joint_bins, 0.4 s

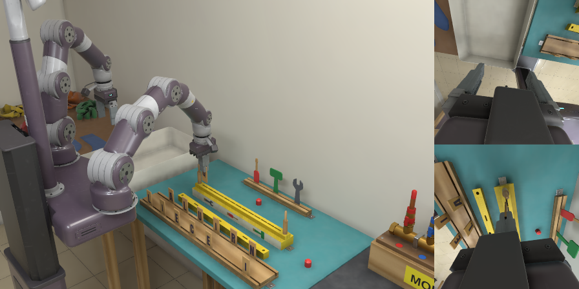R joints -21 52 11 72 4 40 -72, 544 10 981, 8 8 -99, 100 0 8, 3. L joints 30 9 3 121 0 48 -30, 334 349 1149, 0 0 -100, 0 -100 0, 94. Torso joints 803. Base. Camera -475 -1314 1860, 58 70 -42, 77 -64 -2

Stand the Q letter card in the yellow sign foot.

127 135 130 123 130 121 127 0 128 128 128 128 128 128 128 255 128 128 128 128
